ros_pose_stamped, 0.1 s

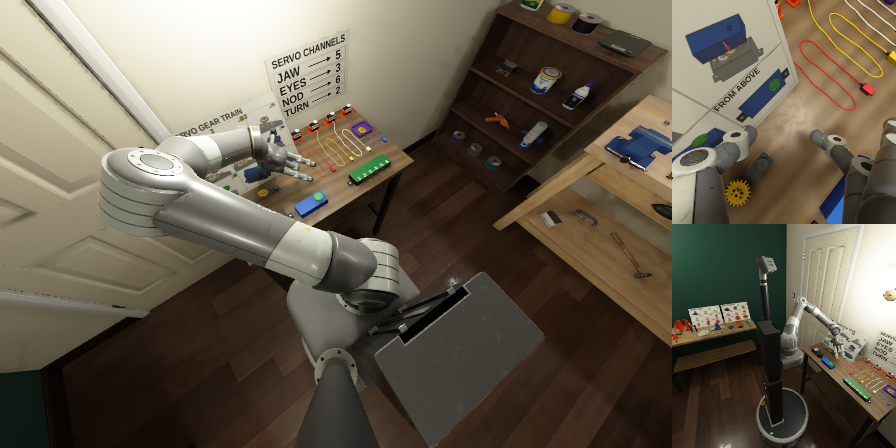R 644 -36 87, 29 -35 -89, -72 -69 3, 71, tips 0 -48 176, 30 124 157, 0 46 178, -30 124 157. Base. Camera -7 123 821, 38 -24 -89, -54 -84 0
pose: {position: {x: 0.6437, y: -0.0358, z: 0.0875}, orientation: {x: 0.896, y: -0.380, z: 0.204, w: 0.106}}
gripper: {position: 0.0710}
thumb: {thumb_x: 0.0000, thumb_y: -0.0483, thumb_z: 0.1756}
index: {index_x: 0.0303, index_y: 0.1243, index_z: 0.1573}
middle: {middle_x: 0.0000, middle_y: 0.0460, middle_z: 0.1775}
ring: {ring_x: -0.0303, ring_y: 0.1242, ring_z: 0.1573}
base: {forward: 0.0000, left: 0.0000, turn_left: 0.000}

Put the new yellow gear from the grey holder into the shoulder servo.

pose: {position: {x: 0.6358, y: 0.0166, z: 0.0834}, orientation: {x: 0.889, y: -0.390, z: 0.210, w: 0.114}}
gripper: {position: 0.0716}
thumb: {thumb_x: 0.0000, thumb_y: -0.0492, thumb_z: 0.1757}
index: {index_x: 0.0303, index_y: 0.1244, index_z: 0.1572}
middle: {middle_x: 0.0000, middle_y: 0.0464, middle_z: 0.1776}
ring: {ring_x: -0.0303, ring_y: 0.1243, ring_z: 0.1572}
